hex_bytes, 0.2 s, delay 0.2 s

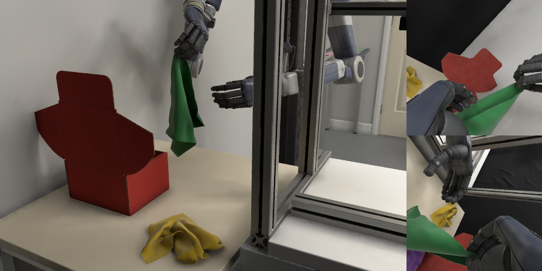R -67 176 1154, -61 70 -37, 63 14 -76, 1, tips 15 42 122, 21 56 124, 4 59 124, -12 55 122, -28 57 109. L 50 270 1150, -86 14 50, 50 -1 87, 71, tips 15 -4 124, 21 -89 125, 4 -90 125, -13 -90 122, -28 -91 108. Base. Camera 549, -1 34 94, 100 3 0

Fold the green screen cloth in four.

800800800800800800FFF800800800800800800800800800800800800800800800800800800800800800433800800800800800800800800800800800800800800800800800800
